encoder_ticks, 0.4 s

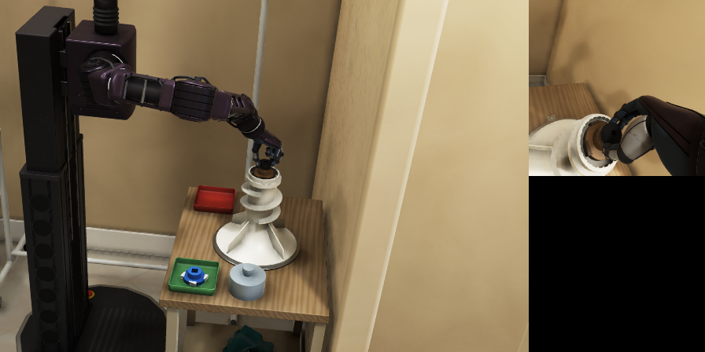R joints 105 38 -121 115 -126 46 -110, 502 -65 281, -1 -1 -100, 90 43 -1, 29, tips 12 19 104, 20 60 106, 5 60 105, -8 35 48, -18 34 44. Torso joints 726. Base. Camera 472 -1764 1208, 2 87 -50, 99 4 10
3241,2483,668,3354,612,2567,794,29,12,19,104,20,60,106,5,60,105,-8,35,48,-18,34,44,726,0,0,2048

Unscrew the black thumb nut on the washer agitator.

3270,2280,639,3311,715,2933,1441,43,13,11,104,19,68,106,5,66,105,-8,34,52,-19,34,47,726,0,0,2048
